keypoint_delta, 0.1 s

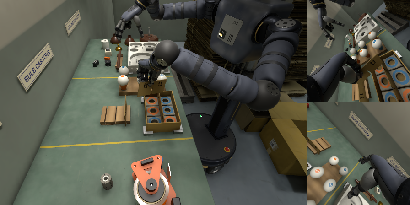R -103 312 825, 0 100 0, -94 0 -35, 96, tips 15 -12 123, 23 106 124, 6 106 125, -10 41 66, -21 39 60. L -3 401 564, -17 98 4, 28 9 -96, 0, tips 15 -39 124, 20 -53 126, 4 -50 124, -12 -47 122, -27 -49 110. Camera 574, 2 67 74, 100 -4 0

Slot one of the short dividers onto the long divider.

R500500500t500500500i499500500m499500500r500500500l500500500 L523501507495499504505500505t502481493i500513495m500503498r501502499l500500500
